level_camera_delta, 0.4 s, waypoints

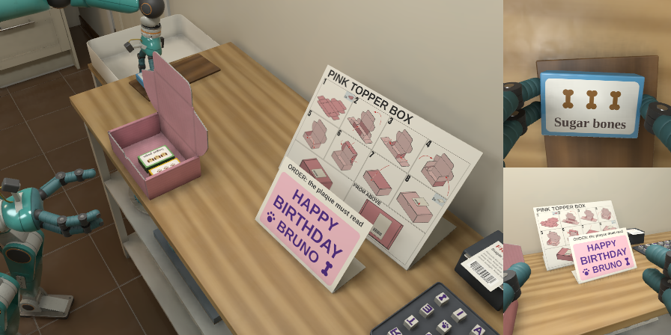R -301 666 616, 95 -1 30, 30 2 -95, 100, tips 0 -59 146, 12 58 147, -12 58 147. L -325 867 1307, -16 98 -11, -56 0 83, 80, tips 0 52 146, 12 -45 147, -12 -45 147. Base. Camera 912, 0 69 72, 100 0 0

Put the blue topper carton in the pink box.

R500501500500500500501t500499500i500499500m500500500 L470418468500458501485t500489500i500509499m500509500 B500500500
